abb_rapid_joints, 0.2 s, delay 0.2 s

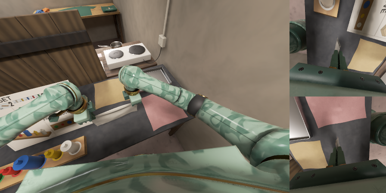R joints 53 5 -62 98 98 -141 21, 406 25 169, 8 4 -100, -95 -29 -9, 2. L joints 41 54 -52 133 103 -127 36, 341 234 169, 8 2 -100, 96 27 8, 2. Torso joints 382. Base. Head -6 55. Camera 123 -7 627, 57 -6 -82, -10 -99 0
T_ROB_R: MoveAbsJ [53.1,4.5,-62.4,98.3,98.5,-140.9,20.7], vmax, fine, tool0;
T_ROB_R: g_MoveTo 2.3;
T_ROB_L: MoveAbsJ [40.5,53.6,-51.5,133.2,102.7,-127.2,35.9], vmax, fine, tool0;
T_ROB_L: g_MoveTo 2.3;
Set_torso [381.5];
Set_base [0.0,0.0,0.0];
Set_head [-5.8,55.3];

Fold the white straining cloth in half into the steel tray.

T_ROB_R: MoveAbsJ [53.7,4.9,-62.9,98.2,98.5,-140.0,20.4], vmax, fine, tool0;
T_ROB_R: g_MoveTo 0.0;
T_ROB_L: MoveAbsJ [40.7,53.5,-51.5,133.1,102.8,-127.3,35.9], vmax, fine, tool0;
T_ROB_L: g_MoveTo 0.0;
